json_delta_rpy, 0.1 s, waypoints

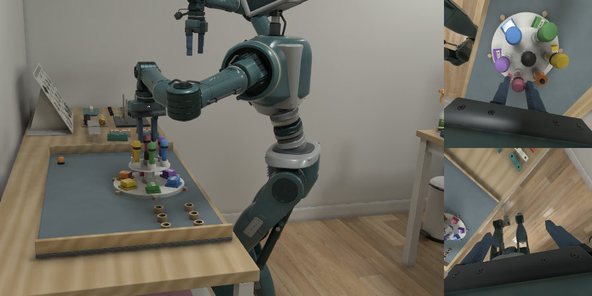R 378 -174 389, 0 0 -100, 0 -100 0, 110. L 350 307 153, -1 0 -100, 68 73 -1, 33. Base. Camera -329 1688 557, 29 -92 -27, -95 -31 4

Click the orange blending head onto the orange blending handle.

{"right": {"position": {"x": -0.1, "y": -0.1, "z": -0.3}}, "left": {"position": {"x": 0.5, "y": 0.5, "z": 33.5}, "rotation": {"roll": 0.6, "pitch": 0.0, "yaw": -0.5}}, "base": {"forward": -0.3, "left": 0.3, "turn_left": 0.0}}
